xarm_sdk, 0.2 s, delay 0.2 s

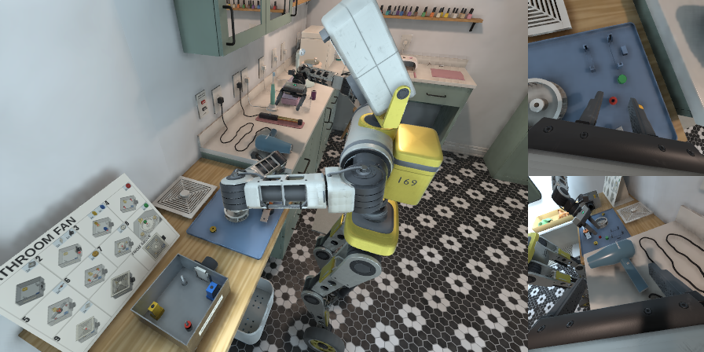R 442 -464 241, 14 81 -57, 98 -17 0, 110. L 418 -39 65, 43 -25 -87, -50 -87 0, 44. Base. Camera 101 685 773, 29 -71 -64, -93 -38 0
right.set_servo_cartesian([441.7, -464.5, 240.5, 180.0, -54.9, 79.9])
right.set_gripper_position(850)
left.set_servo_cartesian([418.0, -39.3, 65.3, -179.9, -30.0, -30.1])
left.set_gripper_position(344)
base.move(0.0, 0.0, 0.0)

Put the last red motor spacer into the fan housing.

right.set_servo_cartesian([441.8, -464.2, 240.5, 180.0, -55.0, 79.9])
left.set_servo_cartesian([418.6, -40.1, 54.9, -180.5, -30.1, -30.1])
